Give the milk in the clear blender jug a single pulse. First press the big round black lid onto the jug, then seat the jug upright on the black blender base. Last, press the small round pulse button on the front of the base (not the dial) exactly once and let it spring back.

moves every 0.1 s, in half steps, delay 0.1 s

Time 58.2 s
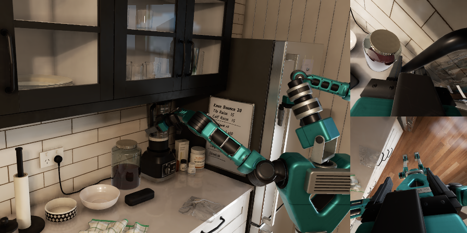C515 R635589586500600500600500508094e704552568 L471620646423549541525464590035e529582552

hold
L504492499
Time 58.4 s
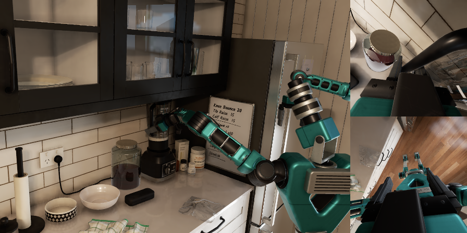C515 R635589586500600500600500508094e704552568 L470620646423549541525464590035e529583552

hold
hold
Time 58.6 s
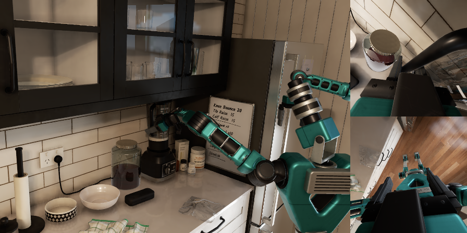C515 R635589586500600500600500508094e704552568 L470620646423550541525464590035e529582552

hold
L503496500
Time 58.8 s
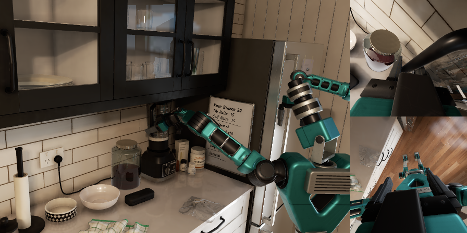C515 R635589586500600500600500508094e704552568 L470620646423549541525464590035e529582552

L504500499
L503504497
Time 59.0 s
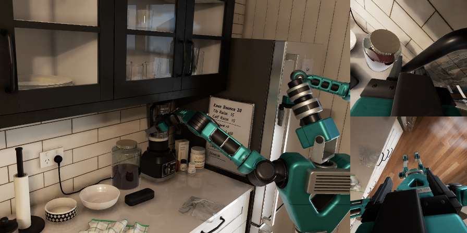C515 R635589586500600500600500508094e704552568 L471620646423549541525464590035e529583552

L503506497
L504508499
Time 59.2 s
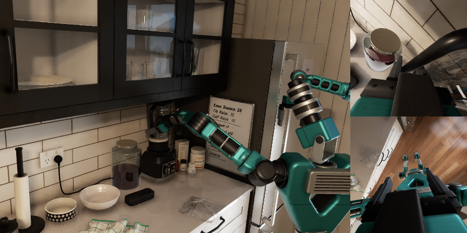C515 R635589586500600500600500508094e704552568 L470622645423549541525464590035e529583552

L504508499508500500500
L506506497
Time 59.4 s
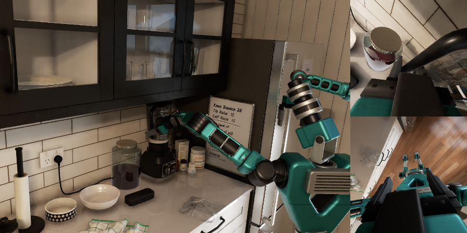C515 R635589586500600500600500508094e704552568 L471624645423549541525464590035e529583552

L507504496508500500500e501494499
L507502496510500501500e499496496
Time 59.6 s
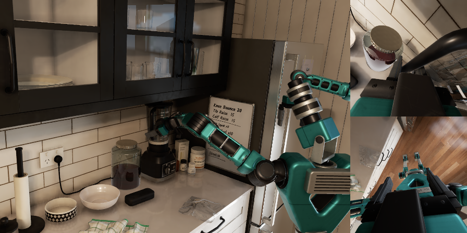C515 R635589586500600500600500508094e704552568 L471625645423548541525463590035e529584551

L508502494511502503500
L507502493510500501500
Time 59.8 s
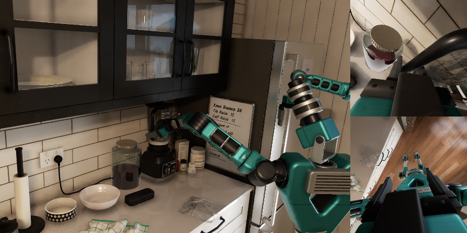C515 R635588586500600500600500509094e704552568 L472626645422546543526461589035e529583551

L506500494507500501500
hold
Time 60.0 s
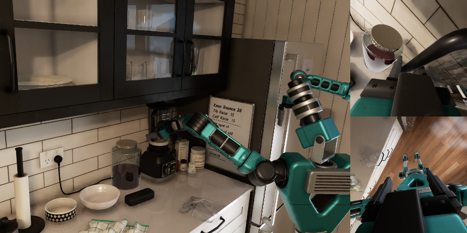C515 R635589586500600500600500509094e704552568 L472626644421544544527460588035e528583550

hold
hold
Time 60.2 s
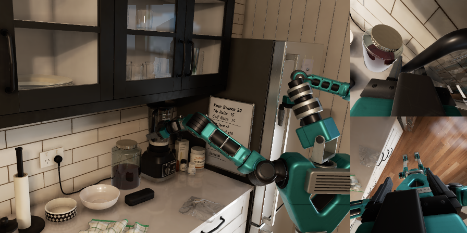C515 R635589586500600500600500508094e704552568 L472626644421543544527460588035e528583549

L500502500499500501513
hold
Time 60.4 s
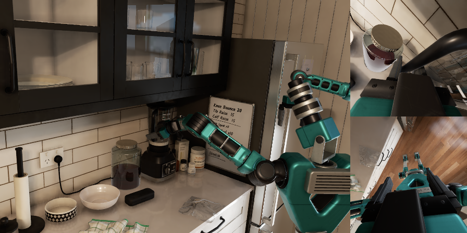C515 R635589586500600500600500508094e704552568 L472626644421543544527460588035e528583549

L501502499501500499500
hold
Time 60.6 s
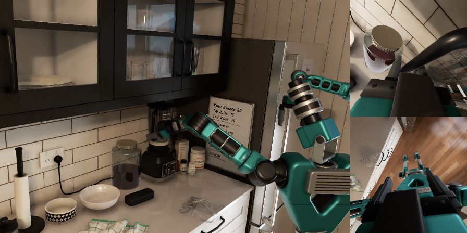C515 R635588586500600500600500508094e704552568 L472626644421543543527461588043e528583550

hold
hold
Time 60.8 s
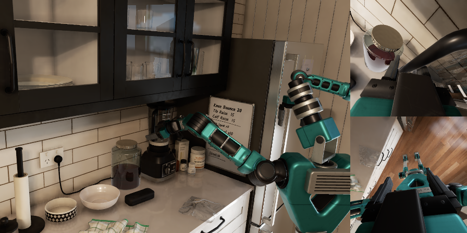C515 R635589586500600500600500509094e704552568 L472626644421543544527461588048e528583550

L506500497
L515496493
